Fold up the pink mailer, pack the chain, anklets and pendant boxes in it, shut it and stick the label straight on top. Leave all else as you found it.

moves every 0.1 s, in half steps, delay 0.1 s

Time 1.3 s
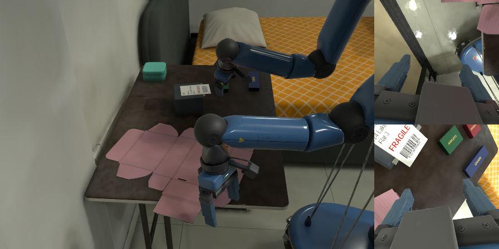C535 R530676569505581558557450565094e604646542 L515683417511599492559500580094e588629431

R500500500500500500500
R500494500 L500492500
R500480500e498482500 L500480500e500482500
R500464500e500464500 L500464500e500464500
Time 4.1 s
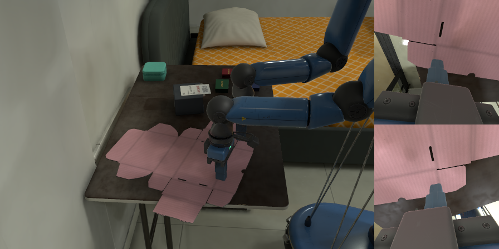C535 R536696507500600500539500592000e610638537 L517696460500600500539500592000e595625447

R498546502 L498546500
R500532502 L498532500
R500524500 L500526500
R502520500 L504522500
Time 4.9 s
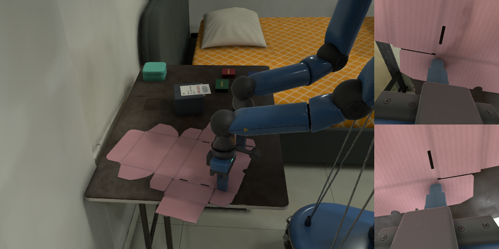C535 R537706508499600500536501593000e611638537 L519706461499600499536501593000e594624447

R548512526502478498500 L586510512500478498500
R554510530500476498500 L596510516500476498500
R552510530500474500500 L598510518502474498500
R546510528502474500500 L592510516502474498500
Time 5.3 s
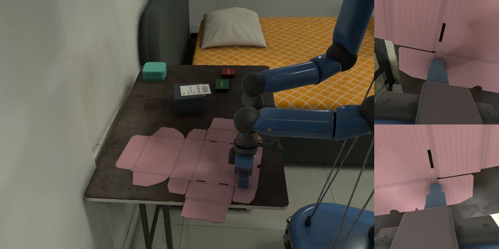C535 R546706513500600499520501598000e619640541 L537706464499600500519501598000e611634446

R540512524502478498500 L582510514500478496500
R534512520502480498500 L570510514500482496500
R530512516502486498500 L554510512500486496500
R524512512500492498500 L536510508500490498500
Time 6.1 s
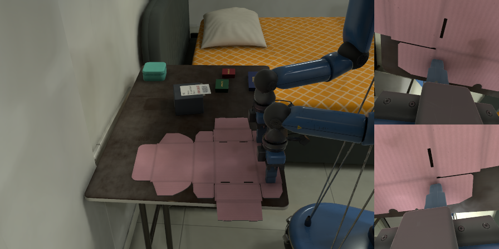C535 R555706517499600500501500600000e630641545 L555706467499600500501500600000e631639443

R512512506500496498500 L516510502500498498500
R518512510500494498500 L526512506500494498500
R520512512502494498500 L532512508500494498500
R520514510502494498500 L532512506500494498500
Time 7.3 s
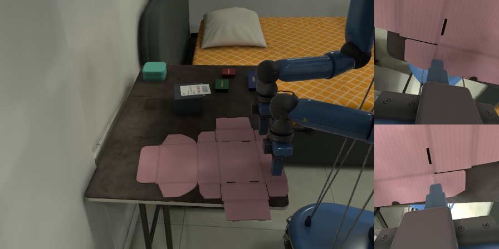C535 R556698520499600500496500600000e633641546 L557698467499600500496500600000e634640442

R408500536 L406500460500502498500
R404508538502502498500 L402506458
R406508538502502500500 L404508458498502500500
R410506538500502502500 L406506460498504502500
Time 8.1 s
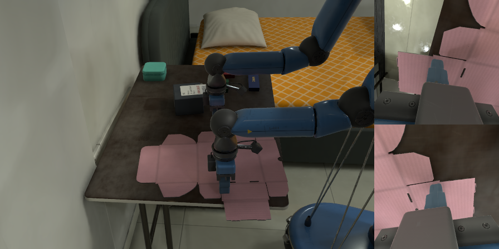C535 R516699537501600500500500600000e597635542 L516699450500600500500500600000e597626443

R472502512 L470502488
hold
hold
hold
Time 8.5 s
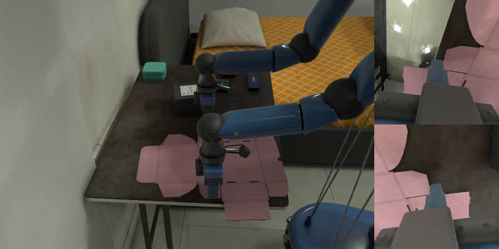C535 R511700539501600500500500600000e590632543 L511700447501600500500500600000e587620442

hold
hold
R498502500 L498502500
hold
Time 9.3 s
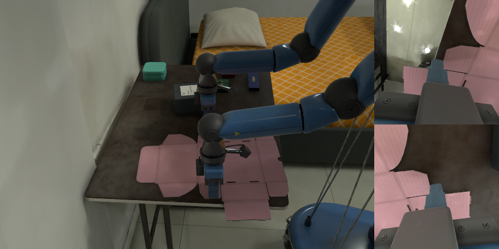C535 R511700539500600500500500600000e590632543 L511700447500600500500500600000e587620442

R500516500 L500516500
R502530502 L500530500
R502534502 L500534500500502500500
R502530500 L500530500
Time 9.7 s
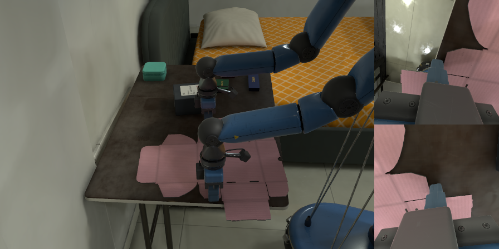C535 R511704539501600500500500600000e589631543 L511704447500600500500500600000e586618442

R502518500 L500518500
R500506500500502502500
hold
hold
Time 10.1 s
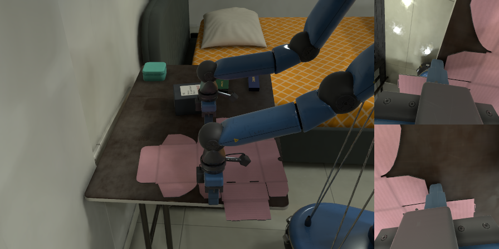C535 R511707539499600500501500600000e589631543 L511707447500600500501500600000e583616442

R500504494 L500504504
R500502490 L500502510
R500502486 L500502514
R500500486 L500500514
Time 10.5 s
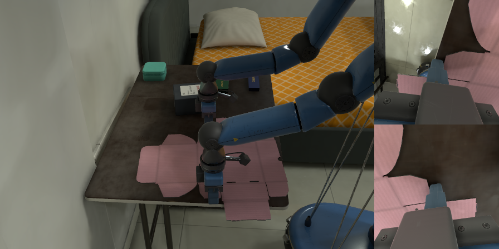C535 R511707538500600500501500600000e589631542 L510707448500600499501501600000e583616443

R500494492 L502494510
R500484494 L502484508
R500478492 L500478510
R502476490 L502476512
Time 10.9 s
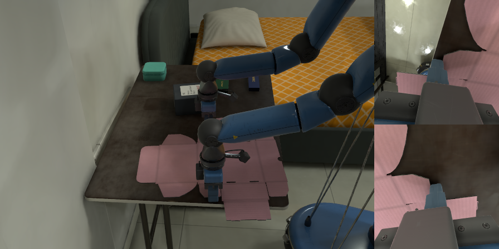C535 R511705537500600501501499600000e590632542 L510705449500600499500501600000e585617443

R502474488 L502474514
R500474484 L502474516
R500476482 L500478520
R500480482 L500482518
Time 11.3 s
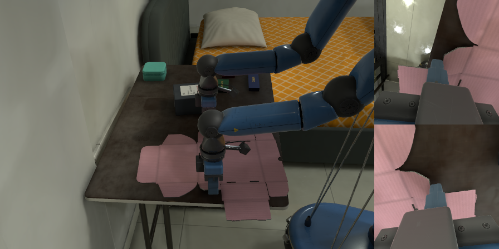C535 R511699535500600501501499600000e590632541 L511699451500600499500501600000e587619444

R500492498 L500492502
R500506518 L500506484
R500522524 L500522476
R500532520500500500500 L500532480
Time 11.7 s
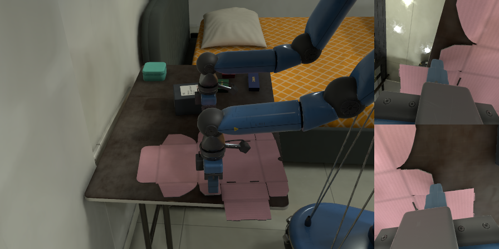C535 R511699537500600500501500600000e591632542 L510699450500600499501501600000e588620444

R500534512 L502534490
R500530502 L502530498
R500518490 L500518510
R500502480 L498502520
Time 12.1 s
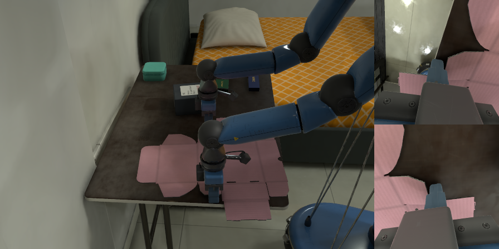C535 R511706538500600500501500600000e589632542 L511706448500600500501500600000e585617443

R500488482 L500488516
R502478486 L502478514
R502474484 L502474518
R500474480 L502474522
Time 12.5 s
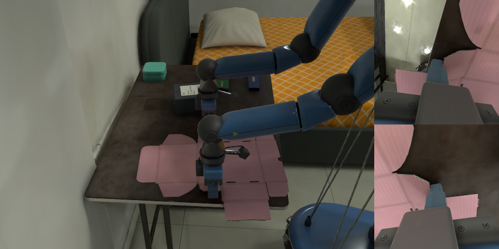C535 R511703535500600501501499600000e590632541 L510703451500600499500501600000e585618444

R500476474 L502476526
R500478470 L502480530
R500486464 L502486536
R500494460498500500500 L502494540502500500500
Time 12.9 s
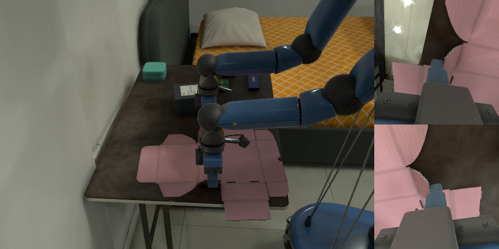C535 R511697530500600501501499600000e590632540 L511697456500600499500501600000e587619446

R498496460492500500500 L498496540508500500500
R500496458484500500500 L500498542516500500500
R500502460478500500500 L502502540522500500500
R500508462474500500500 L502508538526500500500
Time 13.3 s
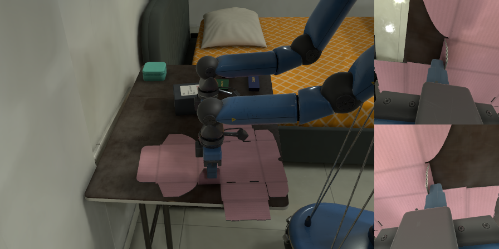C535 R511697521500600492501508600000e590631538 L510697465500600508501492600000e587619448

R502516466476500500500 L500516534524500500500
R500522470482500500500 L500522530520500500500
R500526476488500500500 L500524526
R500526482 L500526520504500500500
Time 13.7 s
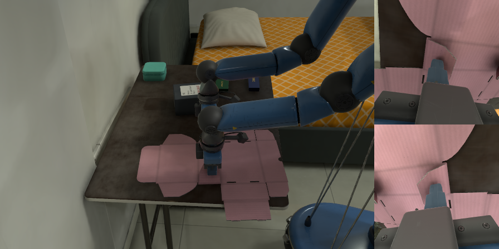C535 R511701514500597477501523597000e589631539 L511701472500597523500477597000e586618447

R500524488 L500526514
R500520492 L500520508
R500512496 L500510502
L500506502
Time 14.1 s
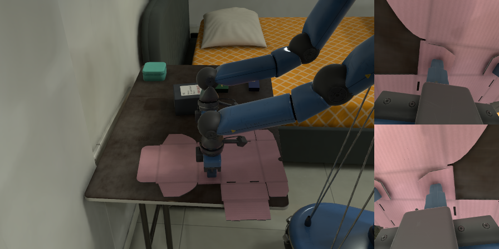C535 R511705512500597476501524597000e588630538 L511705475500597524500476597000e582614449

hold
hold
R502484510504500500500 L500484490496500500500
R502462524510500500500 L500464476490500500500
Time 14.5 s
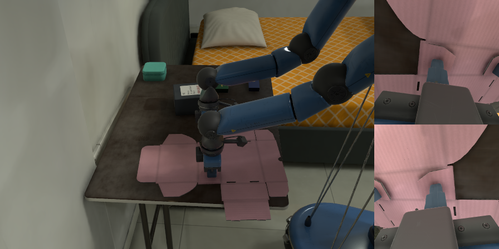C535 R511705512500597476500524597000e588630538 L511705475500597524500476597000e581613449

R500454536518500500500 L500456462482500500500
R500456542526500500500 L502456456474500500500
R502460542528500500500 L502456458472500500500
R502460540524500498500 L502458460476500500500
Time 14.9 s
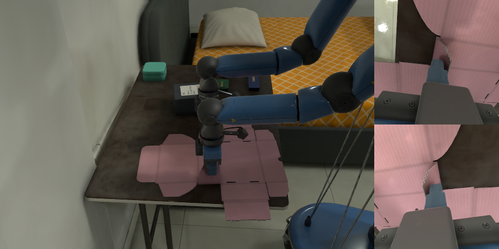C535 R511695520499600492500508600000e590631538 L511695467500600508501492600000e587619448

R512464544514500498500 L512464456486500500500
R524470552 L524470446
R540484570 L540484430
R552494584 L552496416
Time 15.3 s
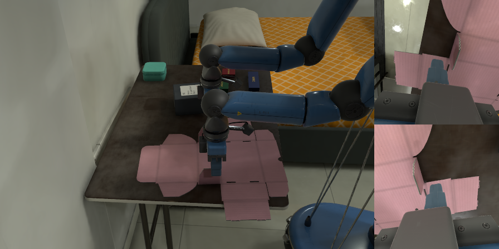C535 R515688531500600500500500600000e593633540 L514688455500600500501500600000e592623446

R556502590 L556502408
R556508590 L556506408
R554526584 L554526416
R548544572 L548546428
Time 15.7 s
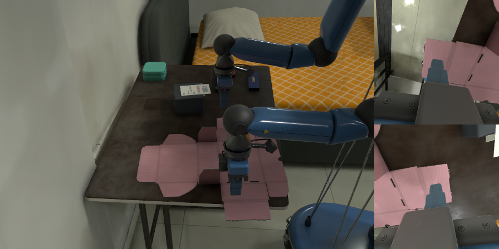C535 R527689551500600500500500600000e605637545 L526689435499600500501500600000e605631438

R536552550 L536552450
R524550528 L522548472
R512530512 L512530488
hold
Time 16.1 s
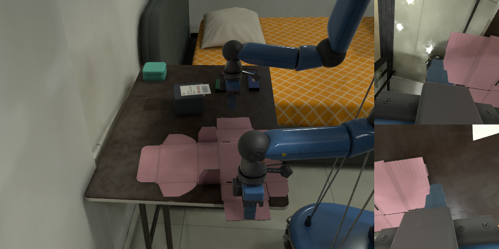C535 R534700560501600500500500600000e613639547 L533700426500600500501500600000e613634434

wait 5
R500498500 L500498500
hold
hold
hold
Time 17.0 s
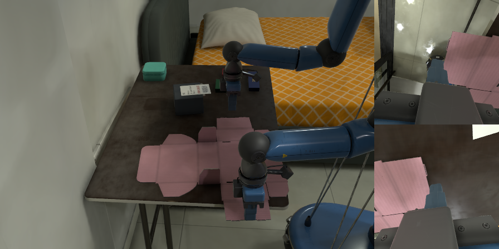C535 R534700560500600500500500600000e613639547 L533700426500600500501500600000e613635434

R504520500500502500500 L500520502
R506538498 L498538502500502500500
R506534498 L496534500
R502522498 L498520500
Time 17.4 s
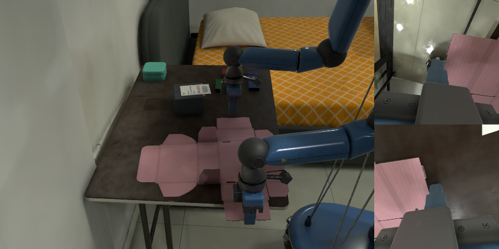C535 R535705560500600500501500600000e613639547 L533705426500600500501500600000e612634434

R500510494 L500510506
R500500490 L502502512
R500500488 L500498514
R500498488 L500496512
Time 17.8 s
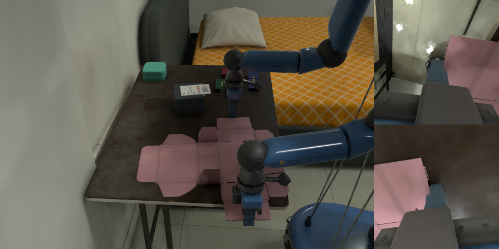C535 R535707558500600500501500600000e613639547 L533707428500600500501500600000e612634435

R500488492494500500500 L500486508506500500500
R500476492486500500500 L500476508514500500500
R500468490476500500500 L502470510524500500500
R500464488470500502500 L502466512530502500500
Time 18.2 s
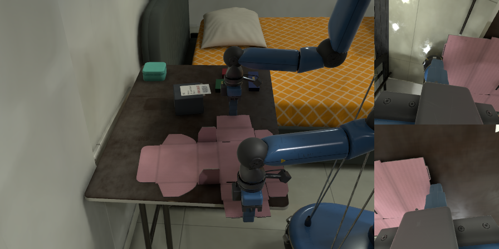C535 R535703558500600494502506600000e614639547 L533703428500600505501495600000e612634434

R500462486466500502500 L500464514534502498500
R500462484466500500500 L500462516534500498500
R500462482472500500500 L502462518528500500500
R500464480480500500500 L502464520522500500500
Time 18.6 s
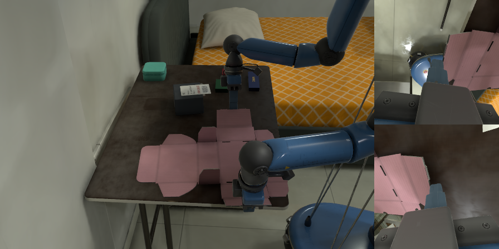C535 R535695555499596471502529596000e612639549 L533695431500596529501471596000e611634431

R502470478488500500500 L502470522
R502476476 L500476526
R502480470 L500480530
R500484468 L502486532
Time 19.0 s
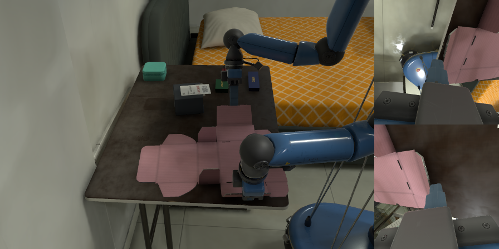C535 R535689550499594465502535594000e612639549 L533689436500594535501465594000e611634431

R500492478 L502492522
L502498510
hold
hold
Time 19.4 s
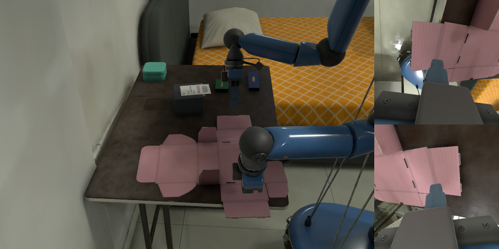C535 R535687547499594465502535593000e613639548 L533688439500594535501465594000e612634432

R506502522512500500500 L506502478490500500500
R516506538524500500500 L514504462476500500500
R538506516528500500500 L538506482472500500500
R560504486528500498500 L560504512472500500500
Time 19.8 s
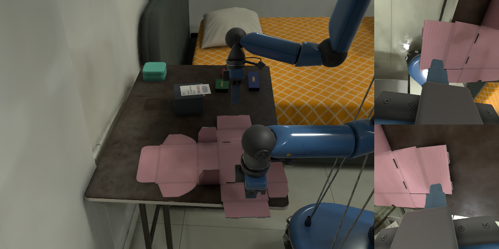C535 R537688551499597476502524597000e614639548 L535688435500597524501476597000e613635433

R574502470526500500500 L574504530472500500500
R574506462524500500500 L574506536474500502500
R562526460520500500500 L564524538480500500500
R546544462514500498500 L548544538486500500500
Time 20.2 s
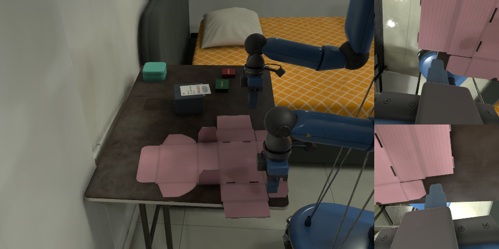C535 R553690544499600495502505600000e630641544 L551690441500600504501496600000e629639438

R526548470508500498500 L524548530
R510540480 L508542520
R502524490 L502524508500500498500
L502506502
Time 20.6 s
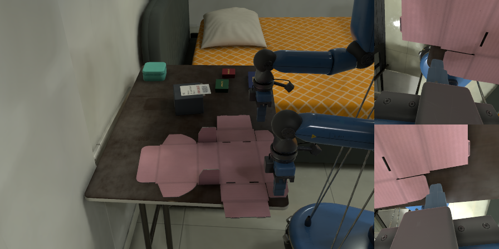C535 R558699539500600501502499600000e637640545 L556700447500600500501500600000e636640439

hold
hold
R500520498 L500520498
R500538496 L498538496
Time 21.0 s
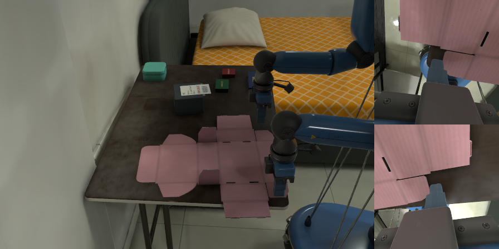C535 R558700538500600500502500600000e637640545 L556700447500600500501500600000e636640439

R500534496 L498534498
R500522498 L500522500
R500510496 L500510504
R500502492 L500502510
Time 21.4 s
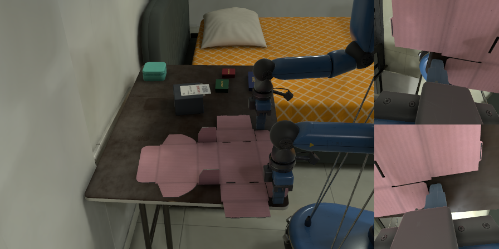C535 R558707538500600500502500600000e637640545 L556707446500600500501500600000e635640439

R500500488 L500500512
R500498488 L500498512
R500490494 L500492508
R500482494 L500482506
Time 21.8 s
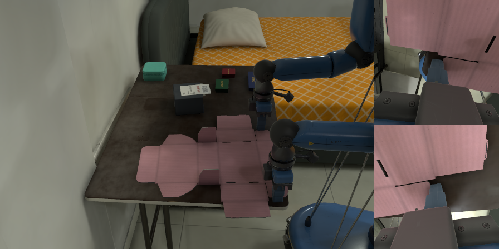C535 R558707536500600501502499600000e637640545 L556707448500600499501501600000e635640439

R500478492 L500478508
R500476492 L500476510
R500476488 L500476512
R500476486 L500476516
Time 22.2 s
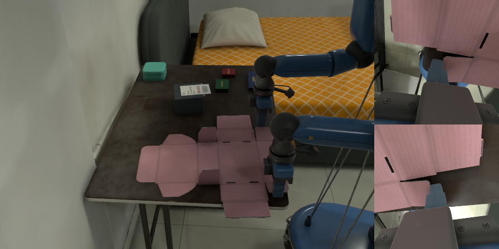C535 R558702535500600501502499600000e637640545 L556702449500600499501501600000e635640439

R500478482 L500476518
R500480484 L500480516
R500492500 L500492500
R500504518 L500504482
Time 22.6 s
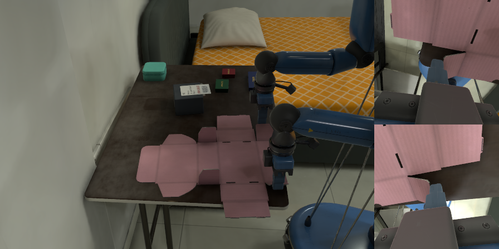C535 R558697533500600501502499600000e636640546 L556697451500600499501501600000e635640439

R500520524 L500520476
R500532520 L500534480
R502536512 L500536490
R500532502 L500530498
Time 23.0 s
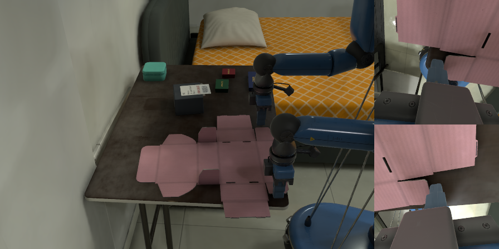C535 R558703537500600500502500600000e637640545 L556703447500600500501500600000e635640439

R500518490 L500516510
R500502480 L500502520
R500486482 L500488518
R500478486 L500478514
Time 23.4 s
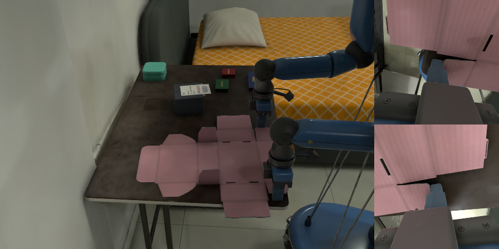C535 R558705535500600501502499600000e637640545 L556705449500600499501501600000e635640439

R500474484 L500474516
R500472480 L500474520
R498474476 L500476526
R498480472 L500478530
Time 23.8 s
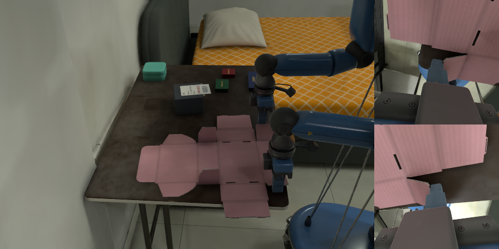C535 R558699532500600501502499600000e636640546 L556699452500600499501501600000e635640439

R498486464 L500484536
R498492460 L500492542
R498494460492500500500 L500496542508500500500
R500496460482500500500 L500498540518500500500
